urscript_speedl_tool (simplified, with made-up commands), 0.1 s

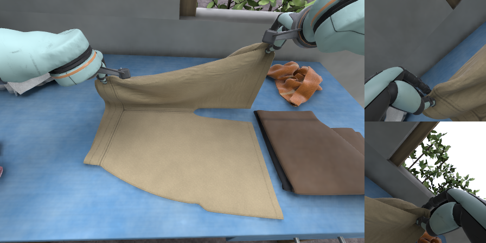R 219 199 398, 1 93 38, 15 -37 92, 0, tips 14 37 102, 18 50 105, 3 44 103. L -197 303 390, -7 97 25, 27 26 -93, 0, tips 14 -34 104, 18 -48 106, 1 -45 105. Base. Head -11 34. Camera 1232, 4 77 64, 100 -6 0

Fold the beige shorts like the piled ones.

right: speedl(in_tool([0.002, 0.006, 0.006, 0.00, 0.00, 0.00]), a=5)
right: rq_move(255)
right: set_thumb([0.000, 0.000, 0.000])
right: set_index([0.000, 0.000, 0.000])
right: set_middle([0.000, 0.000, 0.000])
left: speedl(in_tool([-0.004, -0.002, 0.002, 0.00, 0.00, 0.00]), a=5)
left: rq_move(255)
left: set_thumb([0.000, 0.000, 0.000])
left: set_index([0.000, 0.000, 0.000])
left: set_middle([0.000, 0.000, 0.000])
set_base([0.000, 0.000, 0.00])
set_head([0.00, 0.00])
